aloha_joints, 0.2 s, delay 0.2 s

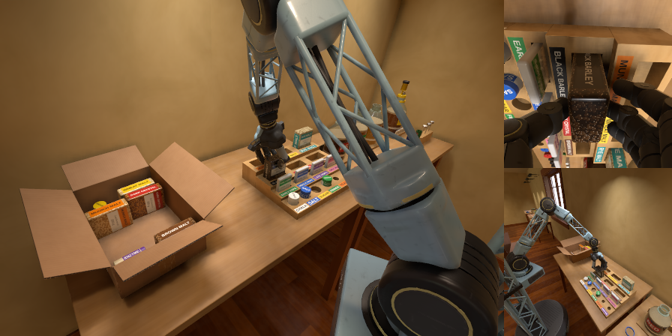R joints 16 40 -38 107 9 32 -24, 487 -533 127, -12 -32 -94, 89 -46 4, 35, tips 0 -31 176, 30 38 178, 0 27 179, -30 38 178. Torso joints 503. Base. Camera 231 338 667, 32 -78 -54, -91 -40 5
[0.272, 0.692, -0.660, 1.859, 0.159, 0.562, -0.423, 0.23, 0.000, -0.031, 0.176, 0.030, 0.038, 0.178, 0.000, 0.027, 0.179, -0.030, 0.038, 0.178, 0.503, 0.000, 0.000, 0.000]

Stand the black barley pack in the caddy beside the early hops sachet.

[0.273, 0.690, -0.660, 1.861, 0.159, 0.562, -0.425, 0.14, 0.000, -0.030, 0.176, 0.030, 0.039, 0.178, 0.000, 0.026, 0.179, -0.030, 0.039, 0.178, 0.503, 0.000, 0.000, 0.000]
